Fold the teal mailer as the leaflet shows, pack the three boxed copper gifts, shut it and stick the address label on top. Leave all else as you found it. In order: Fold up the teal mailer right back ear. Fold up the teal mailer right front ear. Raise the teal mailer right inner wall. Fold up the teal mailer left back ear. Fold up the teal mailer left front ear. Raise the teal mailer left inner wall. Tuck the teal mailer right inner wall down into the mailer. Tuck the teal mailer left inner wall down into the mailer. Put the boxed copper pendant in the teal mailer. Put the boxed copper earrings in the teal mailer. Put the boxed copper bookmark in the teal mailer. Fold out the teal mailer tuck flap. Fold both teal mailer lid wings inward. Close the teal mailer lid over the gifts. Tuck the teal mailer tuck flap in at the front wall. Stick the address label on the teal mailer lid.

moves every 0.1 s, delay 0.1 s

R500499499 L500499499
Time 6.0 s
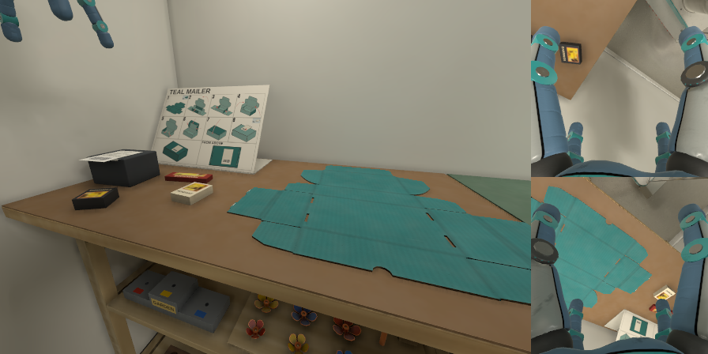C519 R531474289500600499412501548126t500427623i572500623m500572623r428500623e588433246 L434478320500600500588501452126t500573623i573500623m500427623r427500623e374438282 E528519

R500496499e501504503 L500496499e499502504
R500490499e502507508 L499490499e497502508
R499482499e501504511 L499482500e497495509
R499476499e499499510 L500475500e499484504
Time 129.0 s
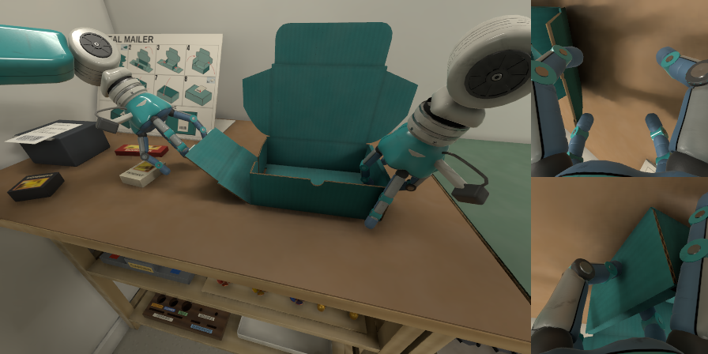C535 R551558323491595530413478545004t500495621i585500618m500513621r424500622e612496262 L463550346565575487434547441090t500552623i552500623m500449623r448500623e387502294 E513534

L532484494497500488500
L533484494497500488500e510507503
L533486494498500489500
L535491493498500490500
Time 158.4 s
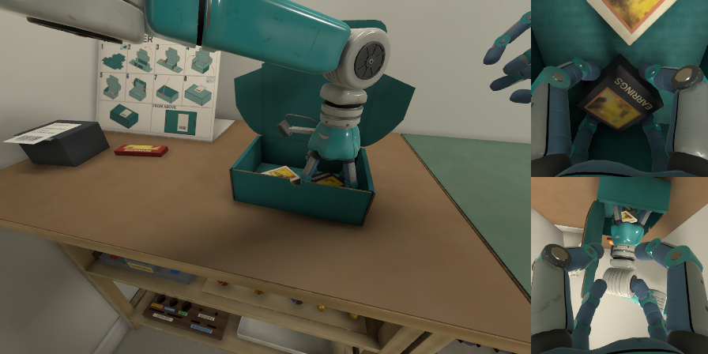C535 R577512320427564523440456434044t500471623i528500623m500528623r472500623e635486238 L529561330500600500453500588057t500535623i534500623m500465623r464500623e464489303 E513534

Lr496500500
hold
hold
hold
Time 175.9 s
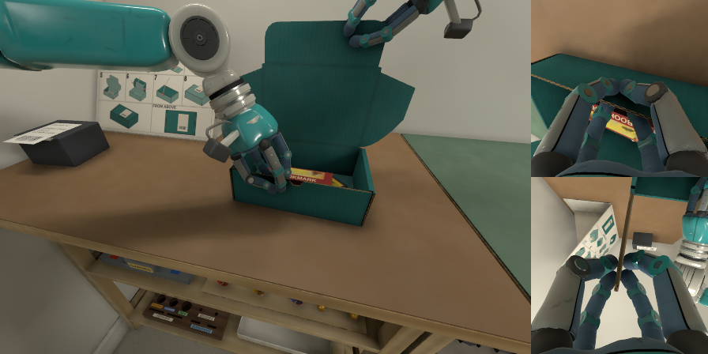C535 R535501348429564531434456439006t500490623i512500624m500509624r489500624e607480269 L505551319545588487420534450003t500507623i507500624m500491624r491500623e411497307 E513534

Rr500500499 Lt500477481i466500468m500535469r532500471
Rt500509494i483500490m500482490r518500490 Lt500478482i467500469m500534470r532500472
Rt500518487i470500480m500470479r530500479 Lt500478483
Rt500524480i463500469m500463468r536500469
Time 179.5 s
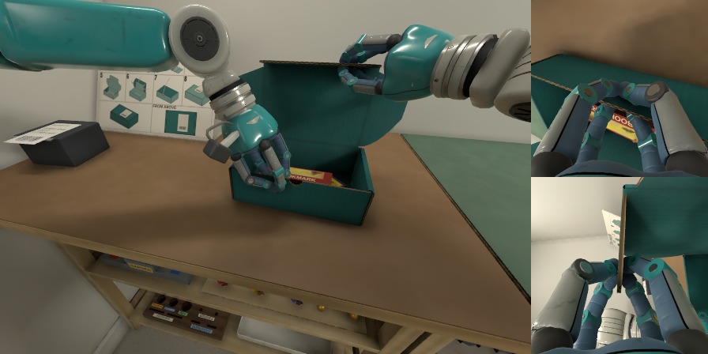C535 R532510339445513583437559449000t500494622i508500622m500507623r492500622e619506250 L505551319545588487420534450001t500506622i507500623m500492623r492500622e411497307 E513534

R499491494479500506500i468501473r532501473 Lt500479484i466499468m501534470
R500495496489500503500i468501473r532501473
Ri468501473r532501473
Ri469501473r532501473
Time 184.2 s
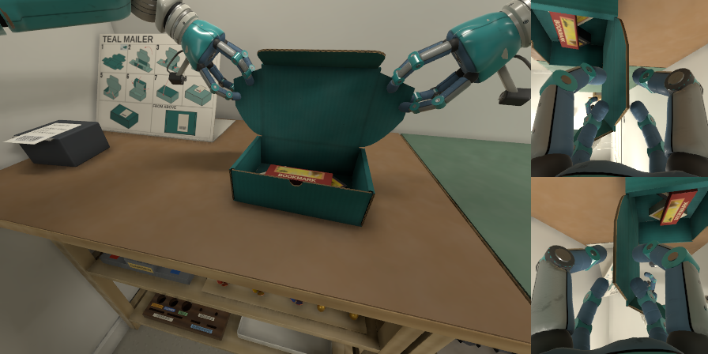C535 R558522340436568535423448462038t500474623i525500623m500525623r474500623e623482256 L489521362573568494458551575038t500526623i526500623m500474624r474500623e407491308 E513534

R500499499t500504500i496500500m500495500r504500500 L499499499501500499500t500496500i495500500m500505500r504500500
R499499497502500499500m500494500r505500500 L499498497t500495500i494500500m500506500r505500500
Rt500505500i495500500m500494500r505500500 L499498497501500500500t500495500i494500500m500506500
Rt500505500i495500500m500494500r505500500 Lt500495500i494500500m500506500r505500500
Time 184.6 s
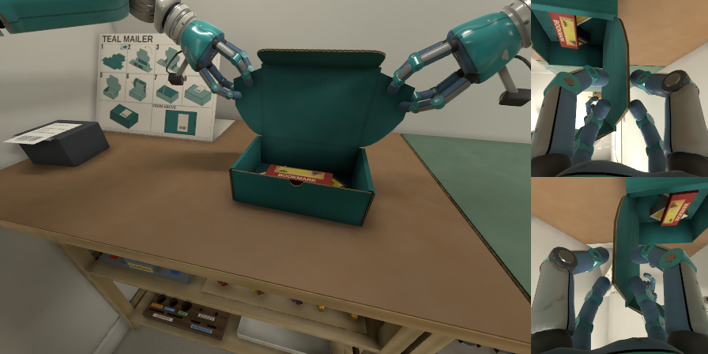C535 R557522340437568537423450461028t500479623i521500623m500520624r479500623e623482256 L489521362573568495458551575028t500521623i521500624m500480624r479500623e406492307 E513534

Rt500505500i495500500m500494500r505500500 Lt500495500i494500500m500506500r505500500
Rt500505500i495500500m500494500r505500500 Lt500495500i494500499m500506499r505500500
Rt500505500i495500500m500494499r506500500 Lt500495500i494500499m500507499r505500500
Rt500505500i495500500m500494499r506500500 Lt500495500i494500500m500506500r505500500
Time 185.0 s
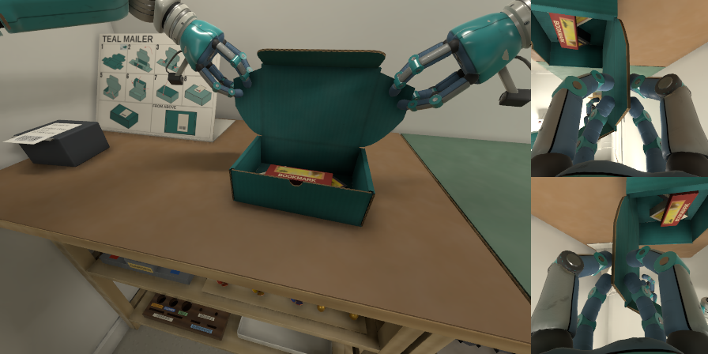C535 R557522340437568537423450461017t500484623i517500623m500514624r484500623e623482255 L489521362573568495458551575017t500516623i515500623m500486623r483500623e406492307 E513534

R500498499t500505500i495500500m500494500r506500500 Lt500495500i495500500m500505500r505500500
R499498499500501500500t500505500i495500500m500495500r506500500e501496499 L500499498500498500500t500500499i495500500m500505500r505500500
R497499494501510500500t500499500i495500500m500500499r506500500e507489494 L500500492501489499500t500501500i494500500m500506500r505500500
R493500488502520500500t500499500i495500500m500501499r506500500 L499500486502480499500i495500500m500501500r506500500e467499487
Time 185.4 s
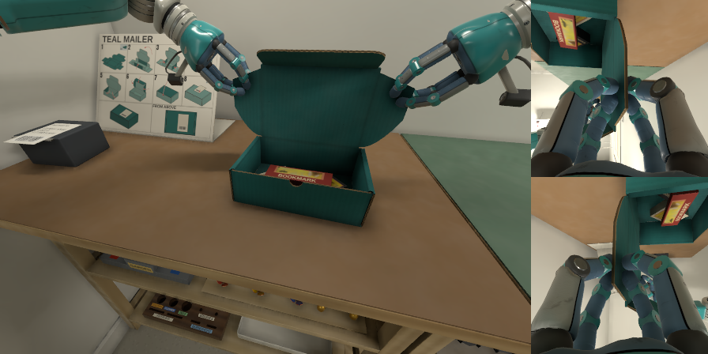C535 R557523339439568541421450466010t500488624i511500623m500511624r490500624e625479254 L489522361574568500453551572010t500514623i509500623m500491624r488500624e403493305 E513534

R491500484503523500500i494500500r507500499 L498499483503478499500i494500500r502500500
R490500485502521501500i494500500r501500499e506494493 L500500484502478498500t500495497i493500496m500508495r507500496
R490501488502521502500i494500499e502514496 L502501485502477498500t500484491i480500485m500523485r520500486
R488502490503523501500t500511494i487500491m500487493r516500490e498524500 L503501484502476498500t500476484i470500473m500533473r531500475
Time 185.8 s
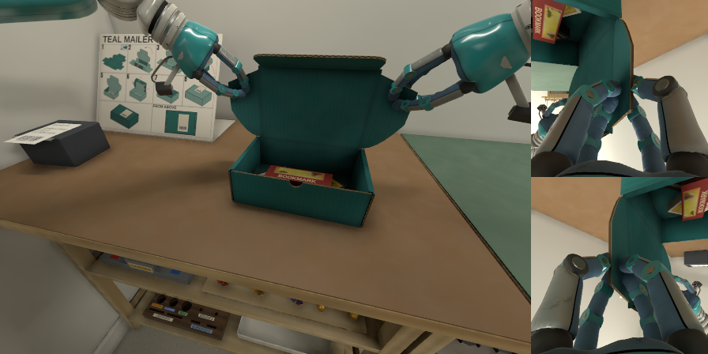C535 R554523334456566561413451491013t500486624i507500624m500512623r491500624e628476251 L488522355570566528432549555009t500514623i505500623m500491623r491500623e391490301 E513534

R487501491503525502500t500521488i476500481m500475483r530500479 L504500483502474497500t500474482i469500470m500536468r533500471
R486500493504526502500t500527480i468500469m500467472r538500466 L506500485502473496500t500477484i469500471m500535469e503522495
R488500495504526502500t500524483m500468473r536500468 L507499487502473496500t500479485
R488500496504526502500i467500469 L508499487502472496500
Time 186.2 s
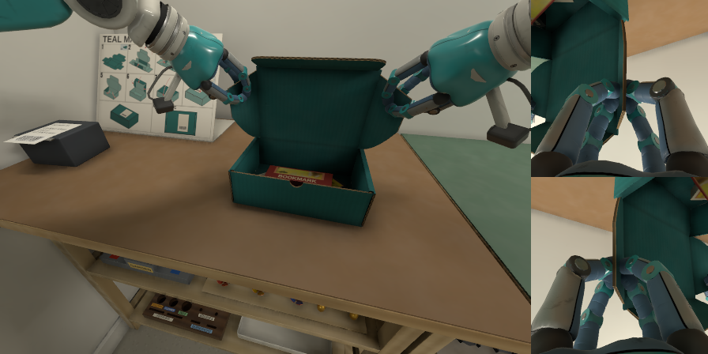C535 R550524331480562576417449520004t500491621i506500623m500508621r493500623e623488254 L490523349557562554419552527003t500510621i505500622m500493622r492500622e391497298 E513534

R488500496504526502500m500470474 L508499488502471496500
R488501496504525502500t500521485m500471475 L508499489502472496500
R488501497503526503500 L509500490502472497500
R488501499502526503500 L510500491502473497500
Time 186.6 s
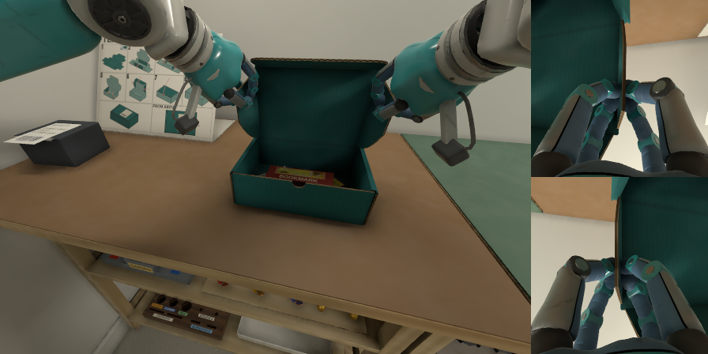C535 R545524330508557582432443546003t500491621i506500623m500508621r493500623e609498263 L492523345534557575418557493003t500510621i505500622m500494622r492500622e404509299 E513534

R488502498504524502500 L509500490503474496500
R488504495507521501500 L508502488506476495500
R490508490512516499500 L505506485511482495500
R493514484518507496500e486515499 L500512481518491495500
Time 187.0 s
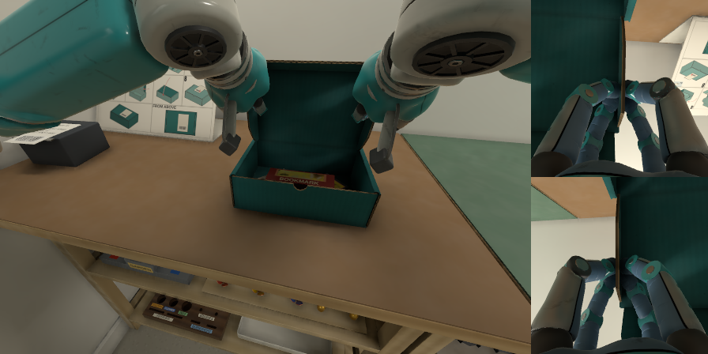C535 R541526327533544584450433555003t500492621i506500623m500507621r493500624e595506268 L494525340510544589431567474002t500510621i505500622m500494622r492500622e419518298 E513534

R496519480522499493500e498514493 L496517479523498496500
R498522480523494490500e504513491 L493520480525504498500t500481487i469499472
R501523483521491488500 L492521483525507500500
R503523487519490487500t500520486i467500468m499472476r536500467e508515486 L492521487524509503500e479504490
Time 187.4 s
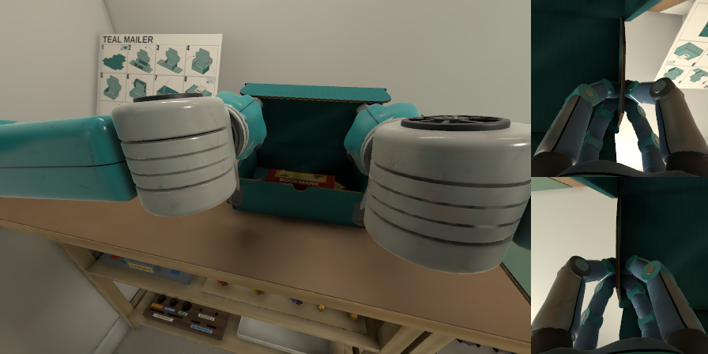C535 R540533320528512595439426528003t500492621i506500623m500507621r493500624e596511265 L492532332516513598433574502002t500510621i505500622m500494622r492500622e412524291 E513534

R503519490515492488500e507517485 L494518491519508504500
R502511495 L497510496509504503500
R501504499501500497500 Li469499472m500534468r533499471
Rm499472477r537500467 L499500501500500501500
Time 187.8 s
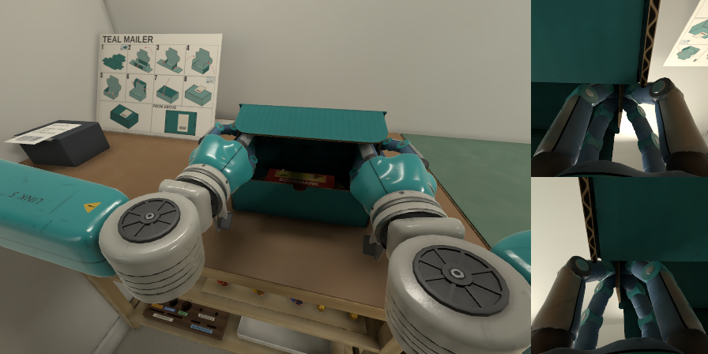C535 R540537318520496598430429512003t500492621i506500623m500507621r493500624e598515261 L490536330524496597432571520002t500509621i505500622m500494622r492500622e408525290 E513534

R501501500
Rm499472477
Rt500519486i466500467m499472477r537500466 Lt500490494i481499487m500522485r520499487
Rm499472477 L499500500t500499499i498500499m500502499r502500499
Rm499472477 Lt500501500i501500500m500499500r499500500
Rm498472477 Lt500502500i502500500m500498500r497500500
Rm498472477 Lt500503499i503500499m500498499r497500499
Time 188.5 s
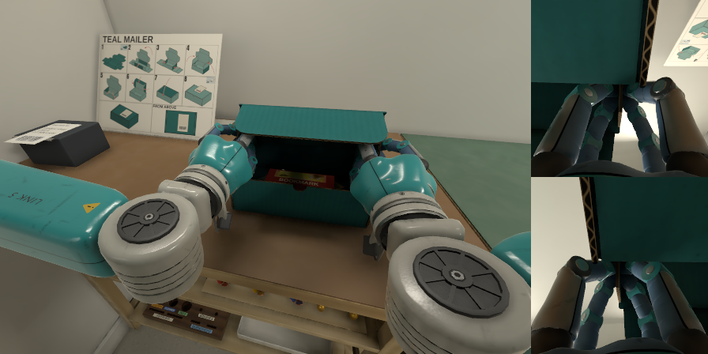C535 R540537318520496598430429512003t500492621i506500623m500507621r493500624e598515261 L490536330524496597432570520006t500511621i508500623m500491623r490500623e407525289 E513534

Rm498473477
Rt499519486m498473477 Lt500502500m500499499r498500500
Rm498473478 Lt500500501i501500500
Rm498473478 Lt500497500
Rt499519487m498473478 L500499499m500499500
Rt499519487m498473478
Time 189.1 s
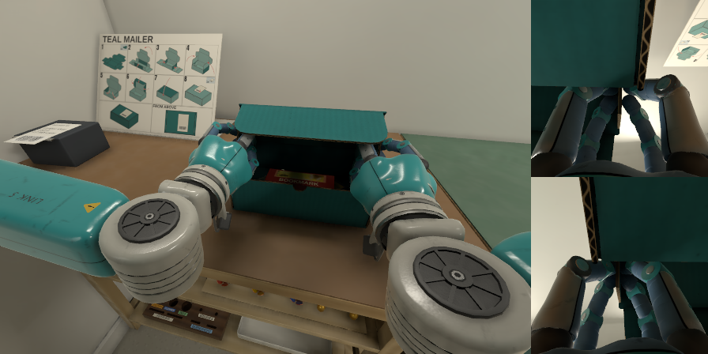C535 R540537318520496598430429512003t500492621i506500623m500507621r493500624e598515261 L490536330524496597431570520009t500512621i510500622m500489622r487500622e407524289 E513534

Ri466500466m498473477 L499499498
Rt499519487m498473478 L499498493
Rt499519487m498473478 L497499485t500499500m500501500
Rt499519487m498473478r537500465 L495499480i499500500
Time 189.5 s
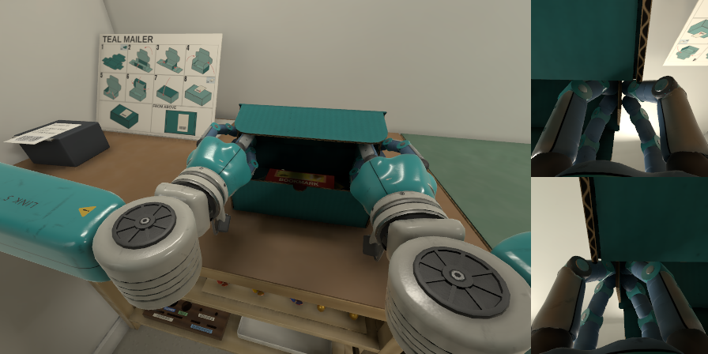C535 R540537318520496598430429512003t500492622i506500623m500507621r493500624e598515261 L490536327524497597431570519009t500511621i511500623m500489623r487500622e407526288 E513534

Rt499519487m498473478 L491497478
Rt499519487m498473478 L483496486498500500500e485497496
Rt499519487m498473478 L468493503495500500500e468481501
Rt499519487m497473478 L463487519489501500500t500501500i503500499m500496500r498500500e458467505
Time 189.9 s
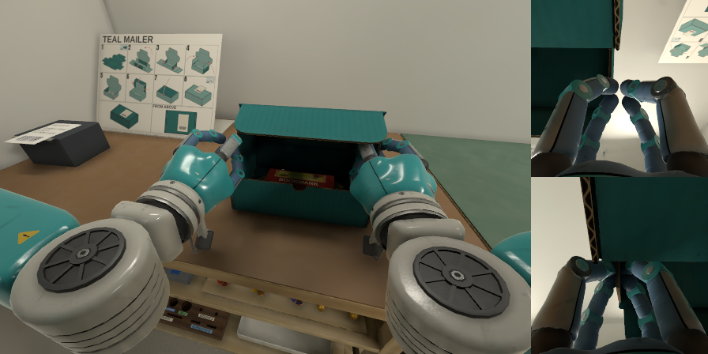C535 R540537318520496598430429512003t500492622i506500623m500507621r493500624e598515261 L481535322524500597431571517008t500510621i510500623m500489623r487500622e399523287 E513534

Rt499518487m497473478 L469481528480503500500t500503501i505500500e459455511
Rt499518487i466500465m497473478 L481481524479503500500t500504502m500496501r498500501e470457512
Rt499518487m497473478 L492489511488502500500t500504502m500497501
Rt499518487m497473479 L498496502
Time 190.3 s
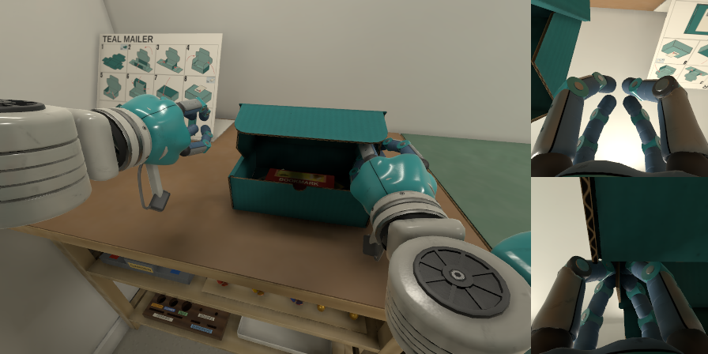C535 R540537318520496598430429512003t500492622i506500623m500507621r493500624e598515261 L472529331528524593432573502015t500514623i515500623m500486623r485500623e386507290 E513534

Rt499518487m497473479
Rt499518487m497473479
Rt499518488m497473479 L501495502495500500500t500508500i508500500m500492500r493500500
Rt499518487m497473478 L502488505483502500500t500512500i512500500m500489500r489500500
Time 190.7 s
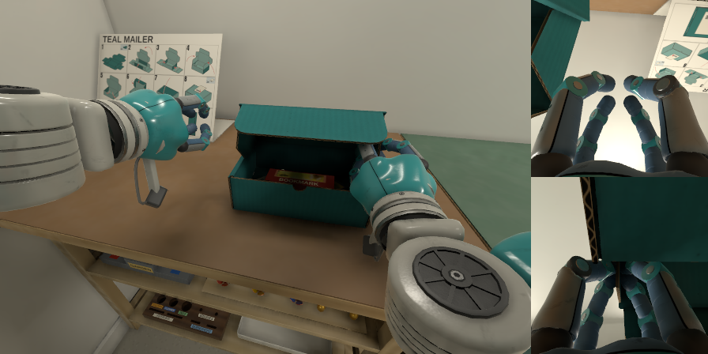C535 R540537318520496598430429512003t500492622i506500623m500507621r493500624e598515261 L472529332528527592432573499020t500517623i516500623m500484623r484500623e386506291 E513534

Rt499518487m497473478 L505482506475504500500t500510500
Rt499518487i465501464m497473478r538501464 L509481502472504500500r493500500e501460518
Rt499518487m497474478 L512482500471504500500m500497500e507460518
Rt499518487m497474479 L514482499471504500500
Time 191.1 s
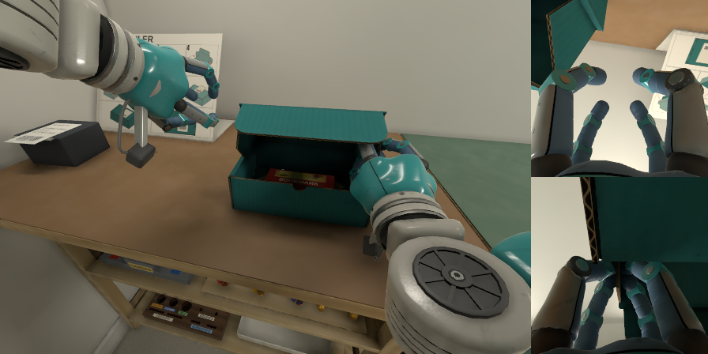C535 R540537318520496598430429512003t500492622i506500623m500507621r493500624e598515261 L476522333533560573431568475039t500526623i527500623m500474623r474500623e387490298 E513534

Rt499518488m497474479 L514482498470504500500
Rt499518488m497474479 L513483498470504500500
Rt499518488m497474479 L514483499471504500500
Rt499518488m497474479 L515483499471504500500
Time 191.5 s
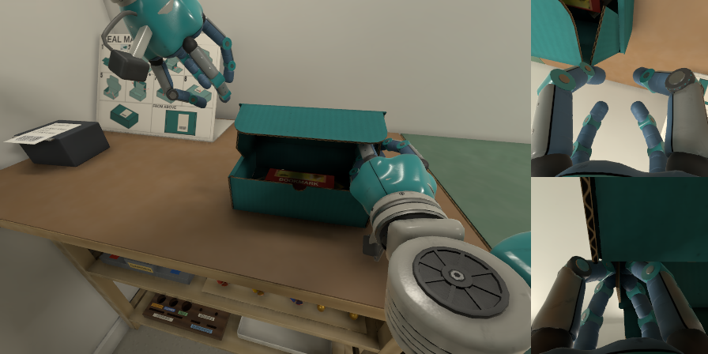C535 R540537318520496598430429512003t500492622i506500623m500507621r493500624e598515261 L483515332536585538429552452040t500527623i527500623m500474623r473500623e392479304 E513534

Rt499518488m497474479 L517485498471504500500
Rt499518487m497474479 L520488497471504500500
Rt499518487m497474479 L527493496471504499500
Rt499518487m497474479 L538500496471504499500
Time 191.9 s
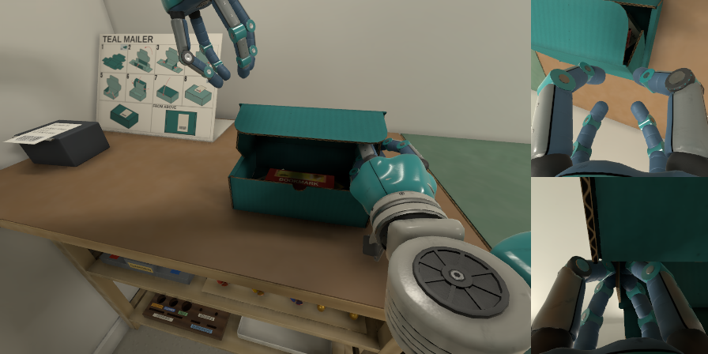C535 R540537318520496598430429512003t500492622i506500623m500507621r493500624e598515261 L492510330538593496426528439040t500527623i527500623m500474623r473500623e406477310 E513534

Rt499518487i465501463m497474479 L545508495473504500500
Rt499518488m497474479r538501463 L546515495475504500500
Rt499518488m496474479 L536518496482502500500
Rt499517488m496474479 L518518498491501500500
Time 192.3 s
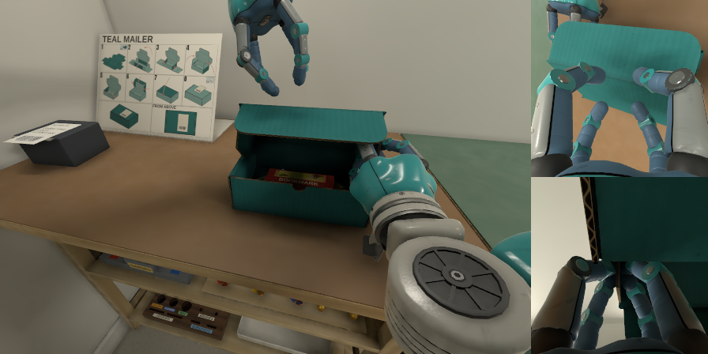C535 R540537318520496598430429512003t500492622i506500623m500507621r493500624e598515261 L510516328536585461422505438040t500527623i527500623m500474623r473500623e429483313 E513534

Rt499517488m496474480 L504513499
Rt499517488m496474480 L499506500
Rt499517488m496474480
Rt499517488m496474480
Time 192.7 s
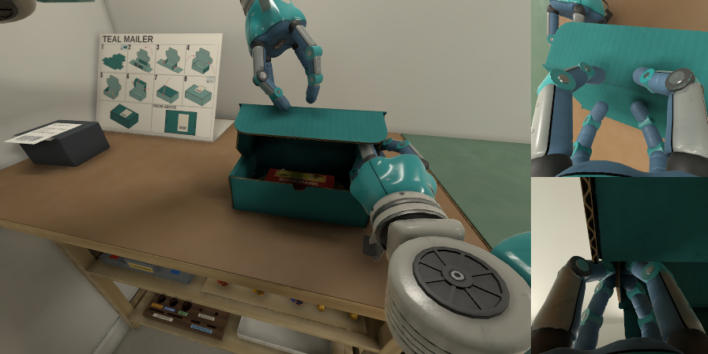C535 R540537318520496598430429512003t500491622i506500623m500507621r493500624e598515261 L512519328537584459422504438040t500527623i527500623m500474623r474500623e431485312 E513534

Rt499517488m496474480
Rt499517488m496474480
Rt499514491i469501472m498478485r533501472 L500499499
Rt500506497i486500491m499491495r515500491 Lr499500500
R501501500t500499500i501500500m500501500r499500500e501506495
Rt500498500i502500500m500502500r498500500
Rt500497500i503500500m500503500r497500500
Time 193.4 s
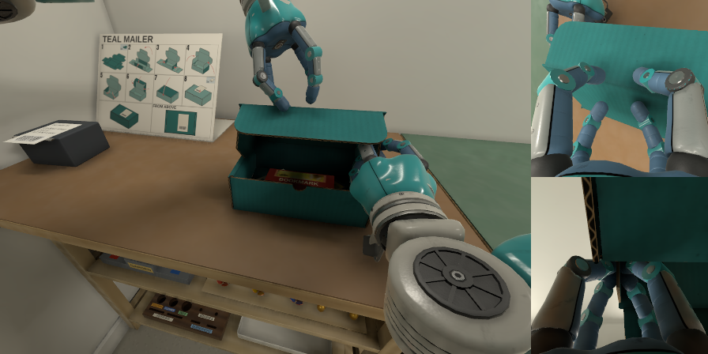C535 R540537318521496598430430512007t500489622i509500623m500510622r490500624e598516259 L512519327537584460422504438040t500527623i527500623m500474623r473500623e431485312 E513534

Rt500496500i504500500m500503500r497500500
Rm500503500r497500500
Ri503500500
Rt500501500m500500499
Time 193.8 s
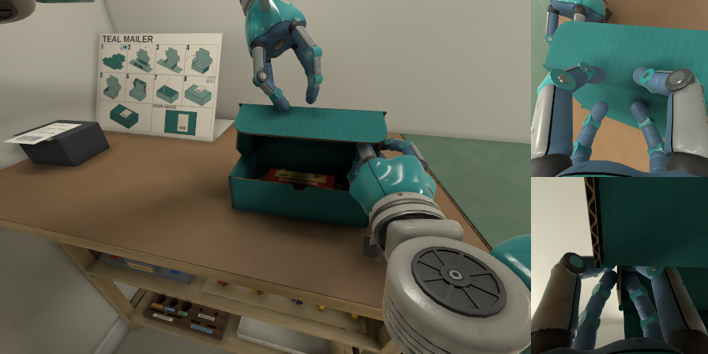C535 R541537318521497598429430513013t500486622i512500623m500512621r487500624e598516259 L512519327536584460422504438040t500527623i527500623m500474623r474500623e431485312 E513534

Ri500500499
Rt500501500i503500499m500501500r496500499 Lr499500501
Rt500499500i503500500m500502501r497500499
R500499498e501506495
Rt500498500m500502501e502506494
R500498496t500498501m500502501
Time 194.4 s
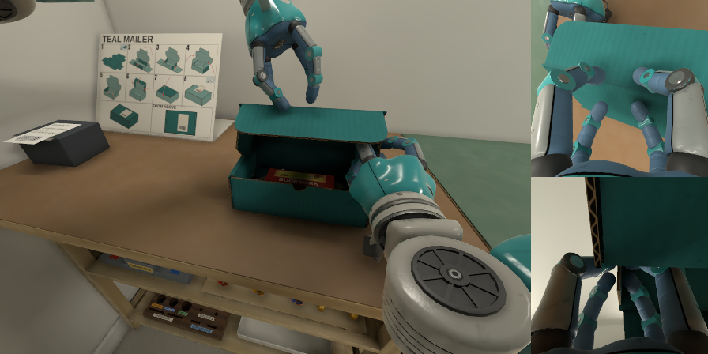C535 R541538317522497598430430513014t500486622i515500623m500513622r485500623e598518258 L512519328537584460422504438040t500527623i527500623m500474623r474500623e431485312 E513534

R498498489e501508493
R496499482e501516486
R497499477e502518481 Lr498500500
R502498476e506516479
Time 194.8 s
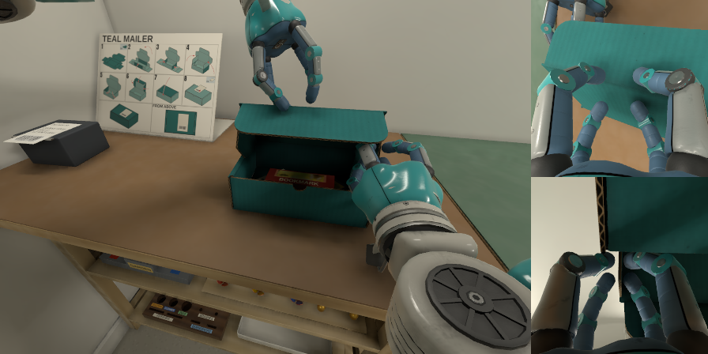C535 R540537312522497598430430513018t500484623i515500623m500515623r484500623e599523253 L512519328536584460422504438040t500527623i527500623m500474623r474500623e431485312 E513534

R517495482499499500500e521510474
R531490491497497501500e536497474
R531477500492492504500e544475486 L500500498
R520463506485487507500e544456498 L499501497
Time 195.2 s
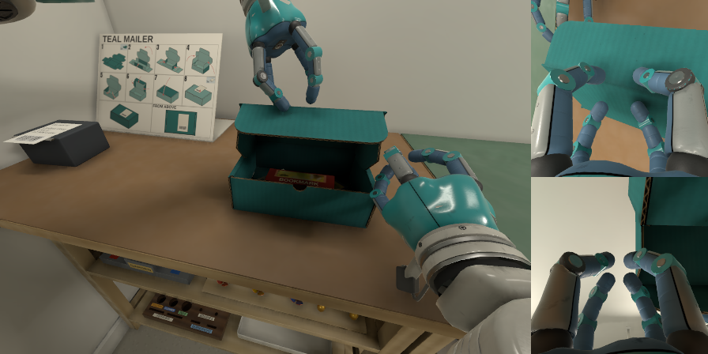C535 R548535306518501598430430514018t500484623i515500623m500515623r484500623e613521243 L512519327536584460422504438040t500527623i527500623m500474623r473500623e431485312 E513534

R499460508481486508500e528456510 L498502496
R480465506479487508500e507463522 L498503496r498500501
R464471504478489507500 L498503496
R455478503479490506500 L498502496
